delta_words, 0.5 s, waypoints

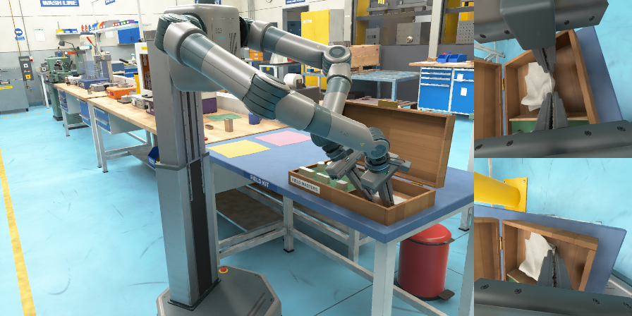R 455 530 1149, 34 87 35, -75 48 -46, 4. L 413 529 1216, 57 82 -9, -75 47 -46, 4. Base. Camera 566, -2 30 96, 100 5 0

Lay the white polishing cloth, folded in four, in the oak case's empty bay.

R up 2 tipaway 0 open 12 L up 3 open 12 B500500500
